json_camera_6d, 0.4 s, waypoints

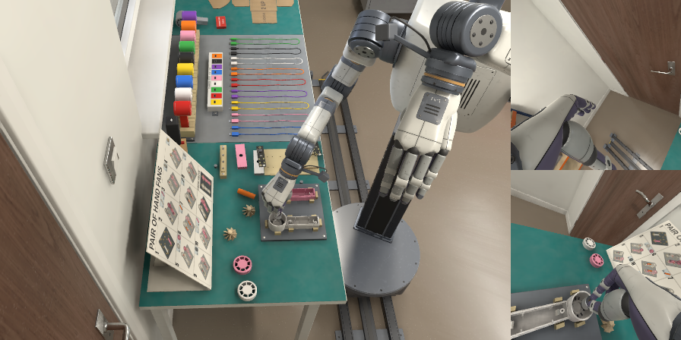R 73 131 1461, -3 60 80, -61 62 -49, 0, tips 15 41 125, 16 55 126, 6 44 69, -10 41 61, -21 40 55. L 229 -10 743, -2 60 80, 41 -72 55, 96, tips 15 12 123, 21 -106 124, 4 -106 125, -13 -107 122, -28 -104 102. Base. Camera 1342, 2 -60 -80
{"right": {"position": [0.073, 0.131, 1.461], "rotation": [0.790, 0.504, -0.348, -0.612, 0.620, -0.491], "gripper": 0.000, "thumb": [0.015, 0.041, 0.125], "index": [0.016, 0.055, 0.126], "middle": [0.006, 0.044, 0.069], "ring": [-0.010, 0.041, 0.061], "little": [-0.021, 0.040, 0.055]}, "left": {"position": [0.229, -0.010, 0.743], "rotation": [-0.910, -0.344, 0.229, 0.413, -0.723, 0.554], "gripper": 0.096, "thumb": [0.015, 0.012, 0.123], "index": [0.021, -0.106, 0.124], "middle": [0.004, -0.106, 0.125], "ring": [-0.013, -0.107, 0.122], "little": [-0.028, -0.104, 0.102]}, "base": [0.000, 0.000, 0.000]}

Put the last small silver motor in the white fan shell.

{"right": {"position": [0.073, 0.131, 1.462], "rotation": [0.791, 0.503, -0.349, -0.611, 0.621, -0.490], "gripper": 0.000, "thumb": [0.017, 0.047, 0.123], "index": [0.017, 0.049, 0.125], "middle": [0.006, 0.044, 0.069], "ring": [-0.010, 0.041, 0.060], "little": [-0.021, 0.040, 0.056]}, "left": {"position": [0.228, -0.009, 0.743], "rotation": [-0.910, -0.344, 0.230, 0.413, -0.723, 0.554], "gripper": 0.096, "thumb": [0.015, 0.012, 0.123], "index": [0.021, -0.106, 0.124], "middle": [0.004, -0.106, 0.125], "ring": [-0.013, -0.107, 0.122], "little": [-0.028, -0.104, 0.102]}, "base": [0.000, 0.000, 0.000]}
